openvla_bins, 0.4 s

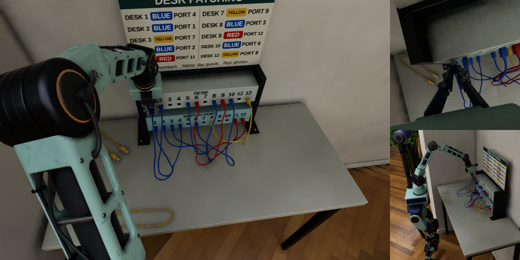R -159 -74 845, -6 38 92, 99 -10 11, 13. Base. Camera 820, 2 -64 -77

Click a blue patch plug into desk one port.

126 120 134 128 128 128 0 128 128 128
